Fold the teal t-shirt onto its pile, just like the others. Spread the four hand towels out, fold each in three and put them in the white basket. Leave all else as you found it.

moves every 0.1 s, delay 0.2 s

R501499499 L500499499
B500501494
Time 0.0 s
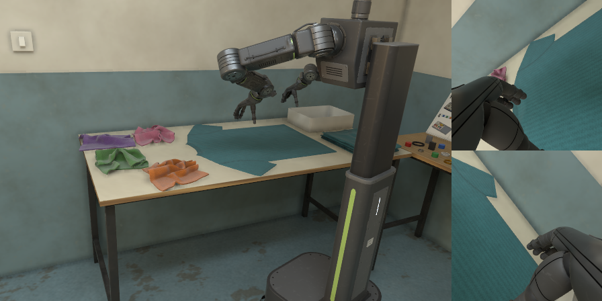C521 R593611737500600500435500576081t513490603i518589604m503590605r489590602l476588586e683564706 L531616664500600500565500424080t513510603i518411604m503410605r489410602l476412586e507544586

B500503480
B501506462
L501500499 B502508448
B502509440
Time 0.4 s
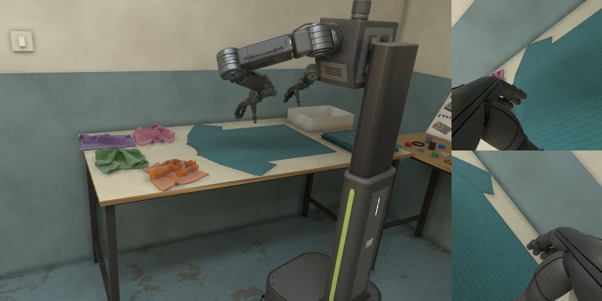C521 R599611738500600500439500579081t513490603i518589604m503590605r489590602l476588586e688564702 L533616668500600500561500421080t513510603i518411604m503410605r489410602l476412586e505544592

B502509440
B502508447
B501506461
B500503479
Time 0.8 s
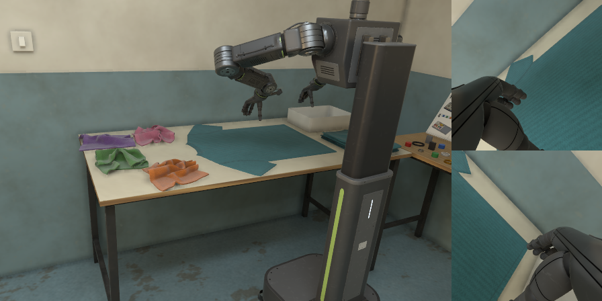C521 R620611740500600500453500588081t513490603i518589604m503590605r489590602l476588586e701564690 L543616682500600500547500412080t513510603i518411604m503410605r489410602l476412586e502544612

hold
hold
hold
hold
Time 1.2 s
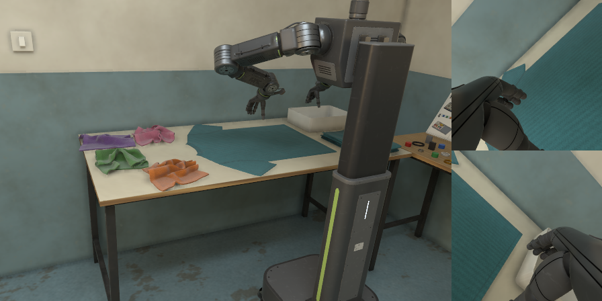C521 R624611740500600500457500590081t513490603i518589604m503590605r489590602l476588586e703564686 L545616685500600500543500410080t513510603i518411604m503410605r489410602l476412586e502544616

R504501489t500504501i500496501m500496500r500496500l500497502 L498500485500502500500t500497501i500504501m500504500r500504500l500503502
R508503478500499500500t500509501i500491501m500491500r500491500l500493504 L496501469500503500500t500491501i500509501m500509500r500510500l500507504
R513507466500498500500t500511501i500488501m500488500r500488500l500491504 L494504450500505500500t500488501i500512501m500512500r500512500l500509504
R517511458500497500500t500513500i500488500m500488500r500488500l501490504 L493506438500506500500t500488500i500512500m500512500r500512500l501510504
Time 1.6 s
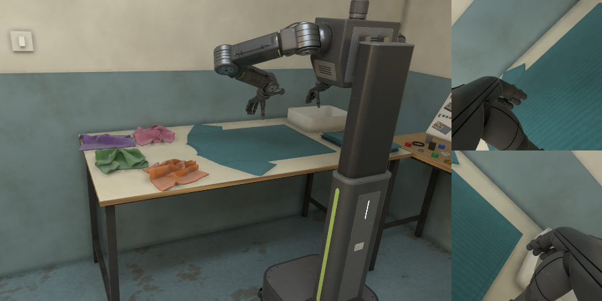C521 R625612738500600500456500590079t513494604i518584605m503585605r490585602l476585588e705564685 L545616682500600500542500409079t513507604i518416605m503415605r490415602l476415588e501544613

R518517455500497500500t500511500i500489500m500488500r500488500l501491503 L493511433500507500500t500489500i500511500m500512500r500512500l501509503e488493447
R518521456500496500500t500504500i500499500m500499500r500494500l500495501 L494514433500507500500t500497500i500501500m500501500r500506500l500505501e491492448
R517524459500496500500t501515499i500492500m500495500r500495500l500495500 L495517436500507500500t500485499i500507499m500505499r500505500l500505500
R516527461500496500500t500503500i500497500r500498500 L497520439500507500500t500496500i500503500m500504500r500502500
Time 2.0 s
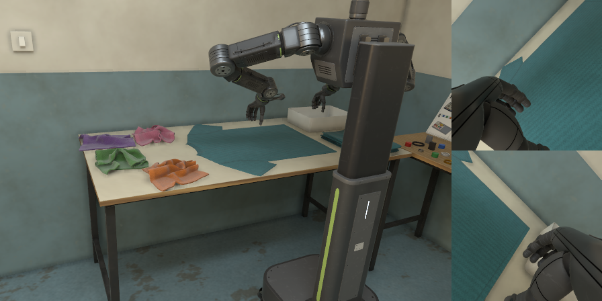C521 R631616724500600500453500589052t513507605i518571606m503572605r490571602l477573592e713563679 L543619662500600500535500406053t513494605i518429606m503428605r490429602l477427592e497542597

R515529464500496500500t500510499i500494499l500499500 L498522443500507500500t500489499i500506500m500505500
R515532466500496500500t499496500i500501500 L499525445500507500500t500503500i500499500m500502500
R514536469500495500500 L500530448499506499500i500499500
R513541471499495500500i500502500 L500537451499506499500
